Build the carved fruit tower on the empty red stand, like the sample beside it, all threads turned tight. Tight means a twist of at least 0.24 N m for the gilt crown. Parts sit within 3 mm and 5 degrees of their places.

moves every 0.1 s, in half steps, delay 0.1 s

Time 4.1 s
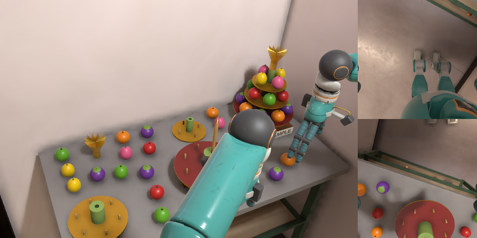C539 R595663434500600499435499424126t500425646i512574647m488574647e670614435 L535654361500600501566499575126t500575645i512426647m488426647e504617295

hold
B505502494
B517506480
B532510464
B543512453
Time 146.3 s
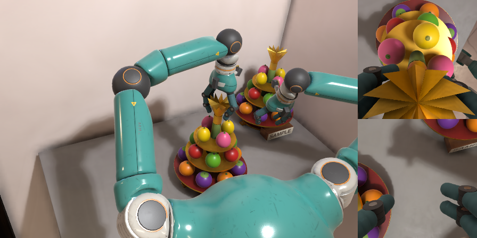C539 R586693496490592537597501524052t500465646i512534647m488534647e663644451 L540672478501600500576500435042t500530645i512472646m488472646e477628438

L500500500500392500500
L500500500500392500500e506474485
L500500500500392500500
L500498500498392501500
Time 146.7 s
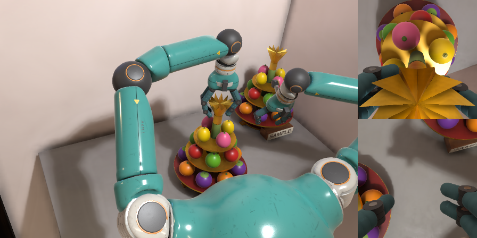C539 R586693496490592537597501524052t500465646i512534647m488534647e663644451 L540672478501600501599499511042t500530645i512472646m488472646e478623436

L500500500498392501500
L500502500500392500500e509474483
L500500500500392500500
L500498500500392500500
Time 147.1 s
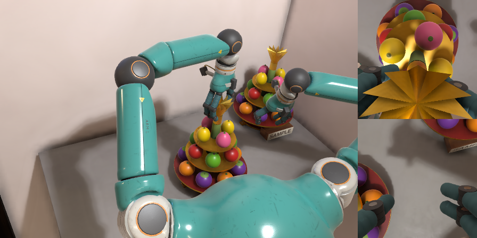C539 R586693496490592537597501524052t500465646i512534647m488534647e663644451 L540672478501600500560499580042t500530645i512472646m488472646e480618432

L500500500500392500500e505492494
L500500500500392500500e498502501
L500500500498392501500
L500500500498392501500e502498499
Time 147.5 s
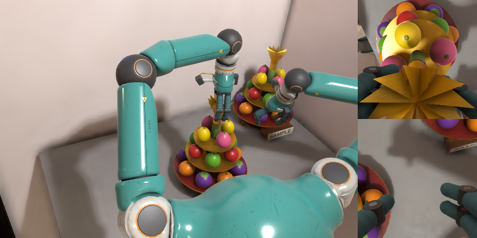C539 R586694496490592537597501524052t500465646i512534647m488534647e663644451 L540672478501600500482500598042t500530645i512472646m488472646e481615431

L502500499500392500500e500500500
L500500500500390500500e497500500
L500500500500390500500e500500500
L500500500500392500500e502498499
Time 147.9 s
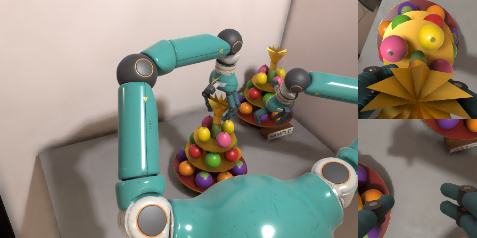C539 R586693496490592537597501524052t500465646i512534647m488534647e663644451 L541672478501600501416500554042t500530645i512472646m488472646e482615430

L499500498498392501500
L499498498498414501500t500492500i500508500m500508500
L500500500500452500500t500497500i500502500m500502500
Lt500487497i500510498m500510498
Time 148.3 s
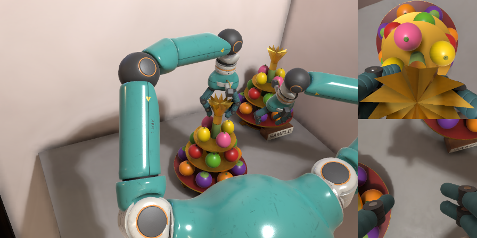C539 R586693496490592537597501524052t500465646i512534647m488534647e663644451 L541672477500600500401500485033t500526645i512476646m488476646e483613429

L500502500500502500500t500476490i500519494m500518494
L500502500500532500500t500469485i500524491m500524491
L501500502500574500500i500519493m500519493
L500500500500600500500t500471486i500518493
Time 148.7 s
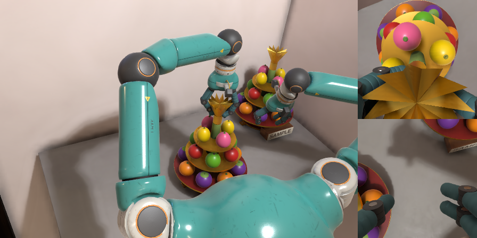C539 R586693496490592537597501524052t500465646i512534647m488534647e663644451 L540672477500600500401500511021t500521644i512483644m488483644e482614430

L500500500502608499500i500518494m500518494
L500500500500610500500
L502500499500610500500
L500500500502608499500
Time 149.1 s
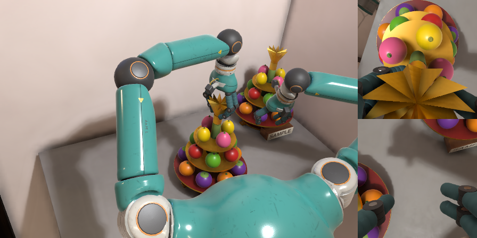C539 R586693496490592537597501524052t500465646i512534647m488534647e663644451 L540672478500600500433500574021t500521644i512483644m488483644e480619433

L500500500502608499500
L500500500500608500500e496518511
L500498500500608500500
L500498500502608499500
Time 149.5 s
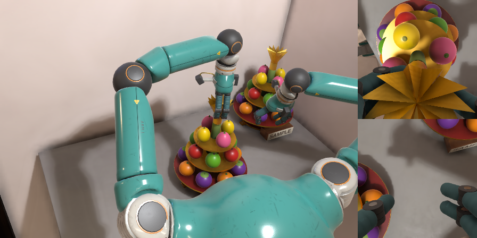C539 R586694496490592537597501524052t500465646i512534647m488534647e663644451 L540672478500600500508500600021t500521644i512483644m488483644e478624436

L500498500502608499500
L500498500500608500500
L500498500500608500500
L500498500499610498500
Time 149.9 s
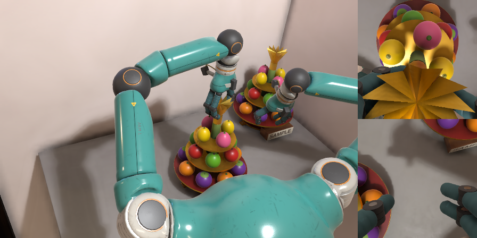C539 R586693496490592537597501524052t500465646i512534647m488534647e663644451 L541672477500600500578500562021t500521644i512483644m488483644e478629439

L500498500499610498500e498514507
L500498500502608499500
L500498500502608499500
L498498501499608498500e500506503
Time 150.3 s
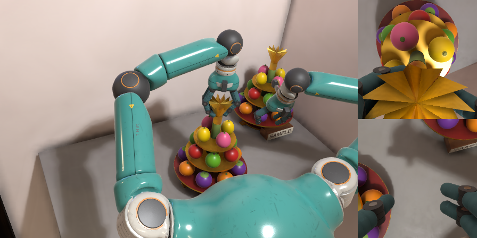C539 R586693496490592537597501524052t500465646i512534647m488534647e663644451 L541672477500600501599500485021t500521644i512483644m488483644e477632441

L498498501500608500500e502496499
L501498502500608500500
L501498502499610498500e502496499
L501498502499610498500
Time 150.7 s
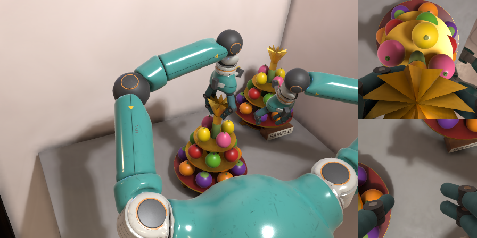C539 R586693496490592537597501524052t500465646i512534647m488534647e663645451 L540672477501600501556500417021t500521644i512483644m488483644e477634441

L501498502500608500500e503498500
L501498502500608500500e503492498
L501498502500608500500
L501498502498608501500t500485494i500509497m500509497
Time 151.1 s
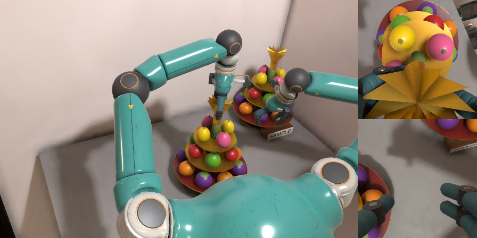C539 R586693496490592537597501524052t500465646i512534647m488534647e663644451 L540672477501600501478501403021t500521644i512483644m488483644e477633441

L501498502498608501500t500501500i500500501m500500501
L501498502500584500500t500501500i500499500m500498500
L500498500500540500500t500501500i500497500m500497500
Lt500501500i500496500m500496500
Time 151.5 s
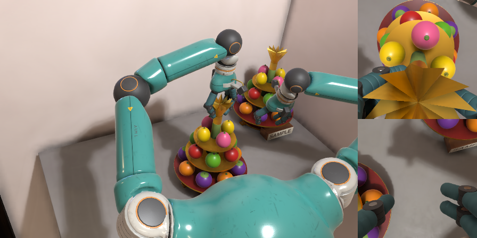C539 R586694496490592537597501524052t500465646i512534647m488534647e663644451 L540672478501600501422501438026t500524644i512481645m488481645e477637443

L500498500498502501500t500504500i500493501m500493501
Lt500506500i500492501m500492501
Lt500506501i500494501m500494501
L500500500500474500500t500502501m500496501
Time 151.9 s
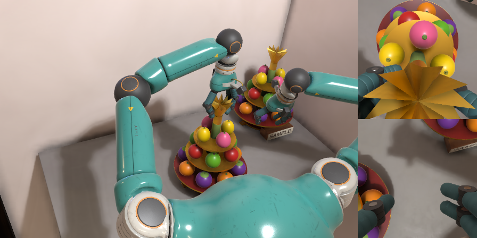C539 R586693496490592537597501524052t500465646i512534647m488534647e663644451 L540672478501600500420500439038t500529644i512474646m488474645e478637443

L500500500500432500500i500498501e497486492
L500500500500402500500
L500500500500392500500
L500500500500392500500e500478490
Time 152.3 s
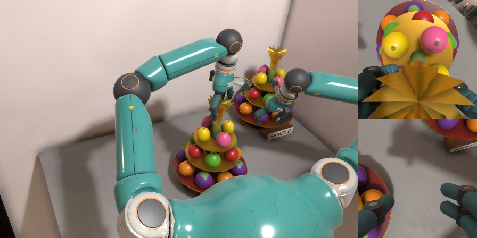C539 R586694496490592537597501524052t500465646i512534647m488534647e663645451 L540672478501600500463500407042t500530645i512471647m488472646e477634442

L499502498500392500500
L502500499500392500500
L500500500500392500500
L500500500500392500500
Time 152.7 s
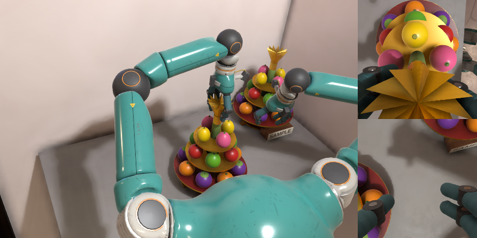C539 R586693496490592537597501524052t500465646i512534647m488534647e663644451 L541672477501600500543500410042t500530645i512471647m488472646e477630440

L500500500500392500500e502476486
L500500500500392500500
L499498498500392500500
L500500500500390500500
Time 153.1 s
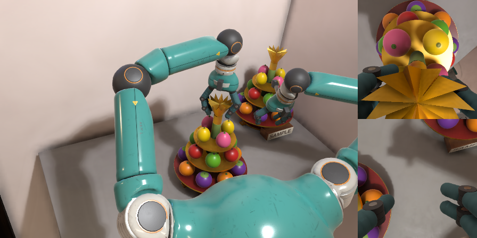C539 R586694496490592537597501524052t500465646i512534647m488534647e663645451 L540672478500600501595500470042t500530645i512471647m488472646e478626437

L500500500500392500500e506474485
L500500500500392500500
L500500500500392500500
L500502500500392500500
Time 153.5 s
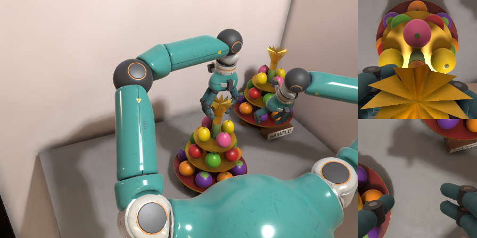C539 R586693496490592537597501524052t500465646i512534647m488534647e663644451 L540672478500600501587499549042t500530645i512471647m488472646e479620434

L500500500500392500500e512474483
L500500500500390500500
L502498499500392500500e507486490
L500500500500392500500
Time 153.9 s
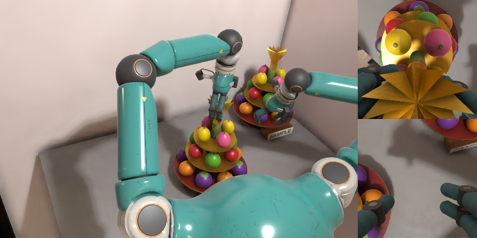C539 R586693496490592537597501524052t500465646i512534647m488534647e663644451 L541672477500600501513499599042t500530645i512471647m488472646e482615431

L498500501500392500500e502500499
L500498500500392500500e498504501
L500500500499392498500e498502501
L502500499500392500500e498500501
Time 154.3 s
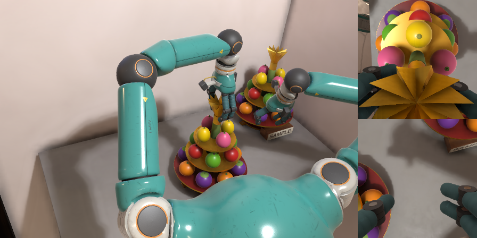C539 R586694496490592537597501524052t500465646i512534647m488534647e663645451 L540672478500600501445500583042t500530645i512471647m488472646e482615430

L500500500498390501500
L500500500498390501500e500502500
L500500500500392500500
L498502501500414500500t500492500i500508500m500507500
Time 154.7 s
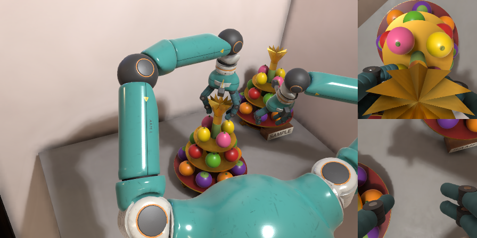C539 R586694496490592537597501524052t500465646i512534647m488534647e663644451 L541672477500600500401500516042t500530645i512471647m488472646e482615430

L500498500500452500500t500497500i500502500m500502500
Lt500487496i500510497m500510498
L500502500500502500500t500499500i500505500m500504500
L500502500500532500500t500502501m500503501
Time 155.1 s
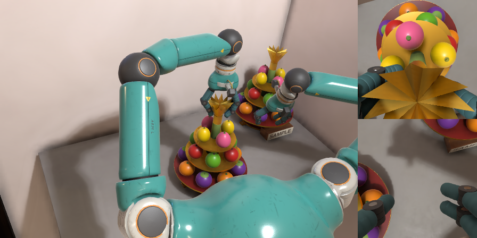C539 R586693496490592537597501524052t500465646i512534647m488534647e663644451 L540672478500600500401500485028t500523644i512478645m488478645e483613429

L502500499500572500500t500495499i500502500m500502500
L500500500500598500500t500480493i500511496m500512496
L500500500502606499500t500469486i500520492m500520492
L500500500502606499500t500471485i500520492m500519492
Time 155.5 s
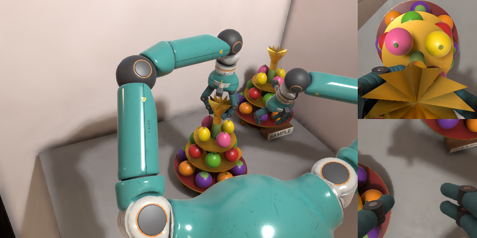C539 R586694496490592537597501524052t500465646i512534647m488534647e663644451 L540672478500600500408500540023t500521644i512482645m488482645e481616431

L500500500500606500500t500472486i500518493m500517494
L500498500500606500500t500473487
L500498500500606500500
L500498500500606500500i500517494e494516509
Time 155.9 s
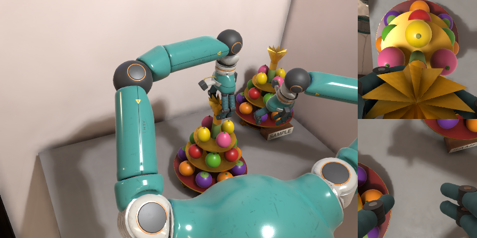C539 R586693496490592537597501524052t500465646i512534647m488534647e663644451 L541673478500600500465500594021t500521644i512483644m488483644e479622435

L500498500500606500500
L500498500502606499500
L500498500500606497500
L500498500500606500500
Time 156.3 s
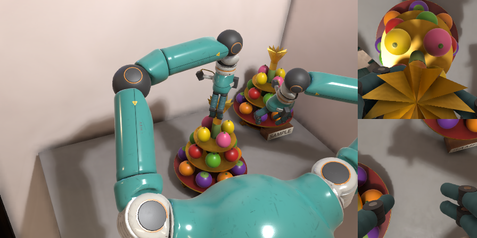C539 R586693496490592537597501524052t500465646i512534647m488534647e663644451 L541673478500600501543499590021t500520644i512483644m488483644e478626438

L500498500500606500500
L498498501500606500500
L498498501500606500500e496514505
L498498501499606498500
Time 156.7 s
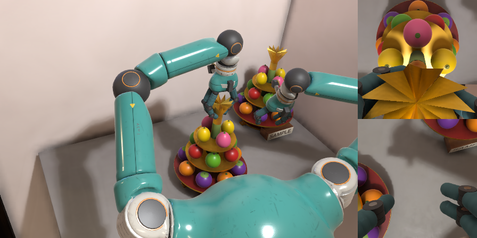C539 R586693496490592537597501524052t500465646i512534647m488534647e663644451 L541673477500600501595500532021t500520644i512483644m488483644e477631440

L498498501499606498500
L498498501500606500500e500500500
L500498503500606500500
L500498503499606498500e498504501
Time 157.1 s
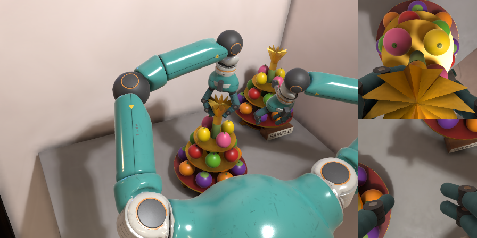C539 R586693496490592537597501524052t500465646i512534647m488534647e663644451 L540673477500600501589501454021t500520644i512483644m488483644e477633441

L501498502499606498500e499498498
L501498502500606500500e503492498
L501496502498606501500
L501496502498606501500e504496499
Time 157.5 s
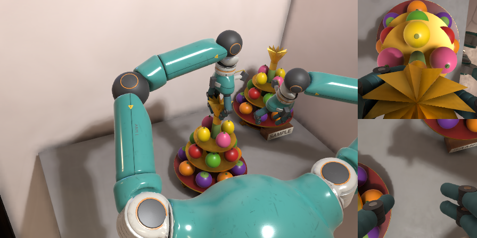C539 R586693496490592537597501524052t500465646i512534647m488534647e663644451 L540673477500600501529501404021t500521644i512483644m488483644e477633441

L501496502499606498500
L501496502500584500500
L501496502498542501500
Lt500472486m500515495
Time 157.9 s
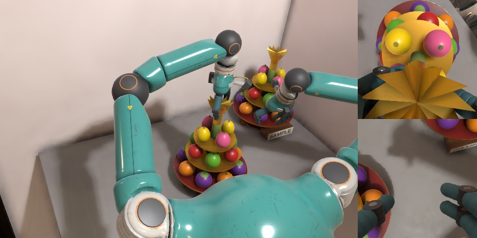C539 R586693496490592537597501524052t500465646i512534647m488534647e663644451 L540673477501600501465501406021t500521644i512483644m488483644e476635442

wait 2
Lt500485494i500509497m500508498
Lt500500501i500501500m500501500
Lt500501500i500499500m500499500
Lt500501500i500497500m500497500
Lt500502499i500496500m500496500
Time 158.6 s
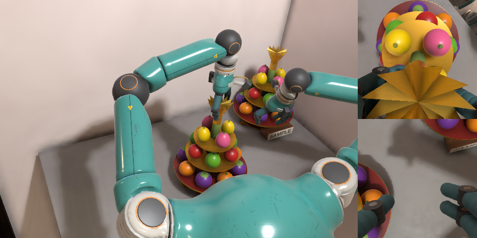C539 R586693496490592537597501524052t500465646i512534647m488534647e663644451 L540673478501600500464501407025t500524645i512481645m488482644e477635442

Lt500507500i500490501m500490501
Lt500518500i500482502m500480502
Lt500527500i500475502m500474502
Lt500522500i500476501m500476501
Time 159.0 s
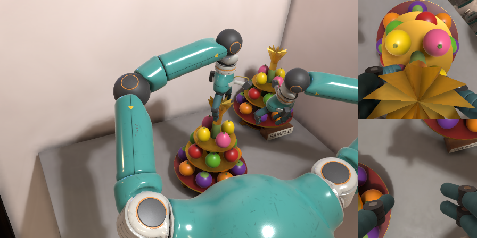C539 R586693496490592537597501524052t500465646i512534647m488534647e663644451 L540672478501600500463500407044t500533645i512471646m488472646e477635442

Lt500512500
hold
Lm500497500
hold
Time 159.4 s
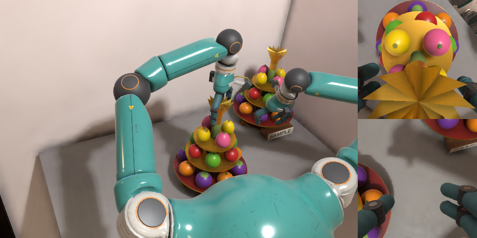C539 R586694496490592537597501524052t500465646i512534647m488534647e663644451 L540672478500600500463500407089t500554645i512448647m488448647e477635442

Lm500499500
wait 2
L500496500
L500488500
L502482499e503482490
L500480500e503476488
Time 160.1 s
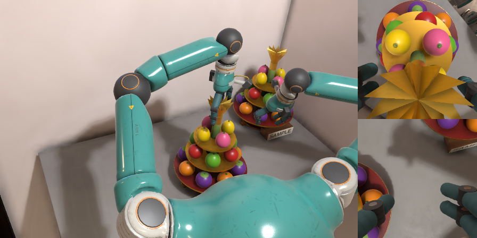C539 R586694496490592537597501524052t500465646i512534647m488534647e663644451 L540671478500600500463500407089t500554645i512448647m488447647e478634442

L500472500e508472487
L500464500e510472487
L500452500e515472486
L500440500
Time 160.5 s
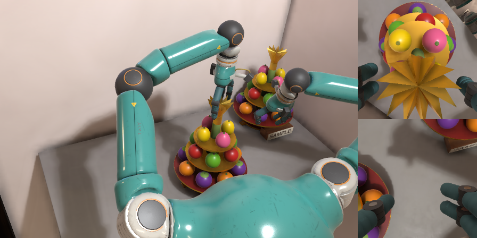C539 R586693496490592537597501524052t500465646i512534647m488534647e663644451 L540665477501600500463500407089t500554645i512448647m488447647e479628439

L486434495
L459438486
L429454479
L412474474e422482467
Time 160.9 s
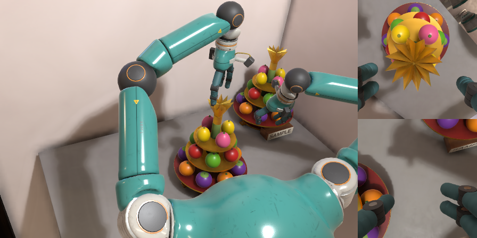C539 R586694496490592537597501524052t500465646i512534647m488534647e663644451 L537652476501600500463500407089t500554645i512448647m488447647e480622436

L403488471e412482457
L403492468e412494457
L404496470e417506460
L405498472e423512461
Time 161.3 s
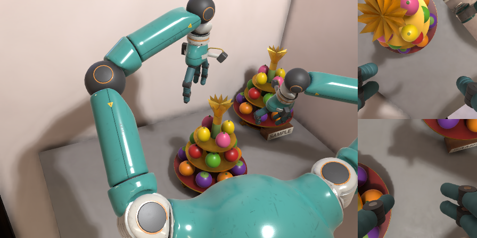C539 R586694496490592537597501524052t500465646i512534647m488534647e663644451 L516648470501600501463501407089t500554645i512448647m488447647e461620427

L415500474e434512462
L430500478e449510466
L455500487
L481500495
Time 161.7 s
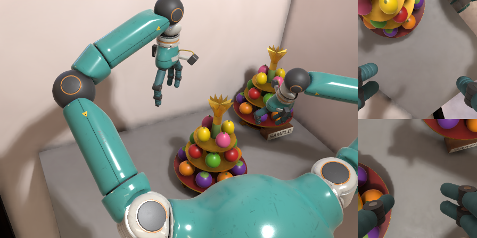C539 R586694496490592537597501524052t500465646i512534647m488534647e663644451 L497647464501600501463501407089t500554645i512448647m488447647e447622419

hold
hold
hold
hold
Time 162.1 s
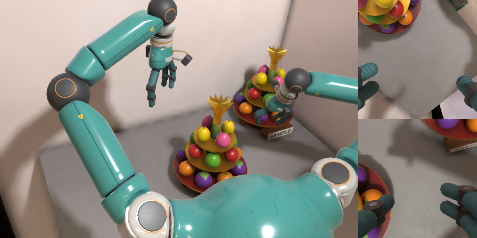C539 R586693496490592537597501524052t500465646i512534647m488534647e663644451 L495647464501600500463500407089t500554645i512448647m488447647e445622418

hold
hold
hold
hold
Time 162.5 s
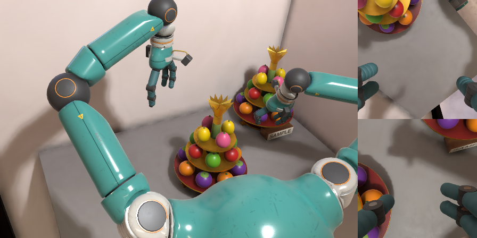C539 R586693496490592537597501524052t500465646i512534647m488534647e663644451 L495647464500600500463500407089t500554645i512448647m488447647e445622418

hold
hold
hold
hold
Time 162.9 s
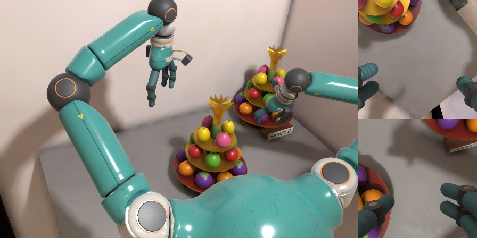C539 R586693496490592537597501524052t500465646i512534647m488534647e663644451 L495647464500600500463500407089t500554645i512448647m488447647e445622418

done
